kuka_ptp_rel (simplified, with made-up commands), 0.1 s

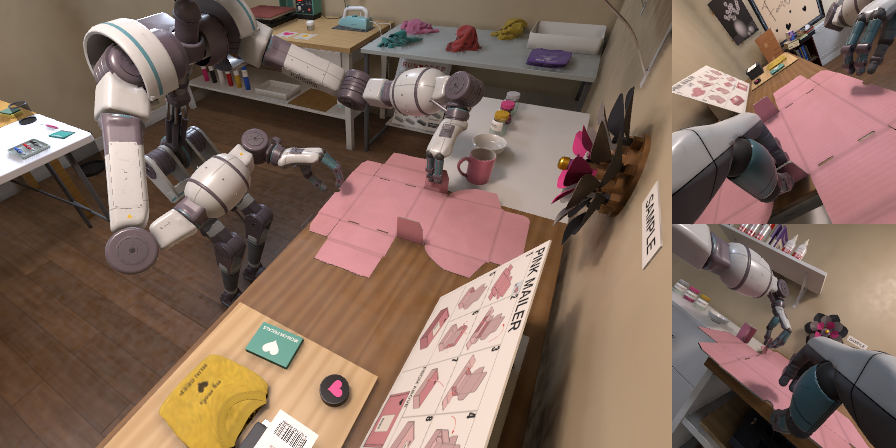R joints 57 42 -68 140 -21 -76 68, 566 -14 38, 55 12 -82, 80 18 57, 40, tips 21 28 153, 30 88 154, 6 88 154. L joints 85 22 -37 66 79 -92 -62, 855 122 58, 1 1 -100, 0 100 1, 0, tips 21 -46 153, 30 -65 155, 6 -67 154. Torso joints 434. Base. Camera 1052 -806 698, -38 64 -67, 88 47 -6

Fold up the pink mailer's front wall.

R: GRIP(40.1)
L: PTP_REL {A1 0.14, A2 0.01, A3 0.05, A4 0.12, A5 0.05, A6 -0.17, A7 0.18}
L: SET_thumb({thumb_x 1.0, thumb_y -1.3, thumb_z -0.8})
L: SET_index({index_x -0.1, index_y 1.8, index_z -1.2})
